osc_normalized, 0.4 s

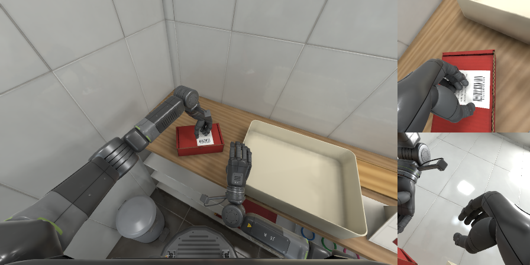R 401 -130 958, 98 -13 -14, 14 -2 99, 24, tips 15 27 124, 21 67 126, 4 66 126, -12 66 121, -27 69 109. L 525 -12 889, -27 15 -95, -60 75 29, 34, tips 15 -23 124, 21 -71 125, 4 -71 125, -13 -72 122, -28 -74 109. Base. Head 0 50. Camera 70 0 1451, 64 0 -77, 0 -100 0

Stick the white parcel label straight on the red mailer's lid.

[-0.001, -0.002, 0.000, 0.000, 0.000, 0.000, 0.49, 0.000, 0.000, 0.000, 0.000, 0.000, 0.000, 0.000, 0.000, 0.000, 0.000, 0.000, 0.000, 0.000, 0.000, 0.000, -0.008, -0.003, 0.051, 0.000, 0.000, 0.000, 0.29, 0.000, 0.000, 0.000, 0.000, 0.000, 0.000, 0.000, 0.000, 0.000, 0.000, -0.008, -0.005, 0.000, 0.000, 0.000, 0.000, 0.000, 0.000, 0.000, 0.000]
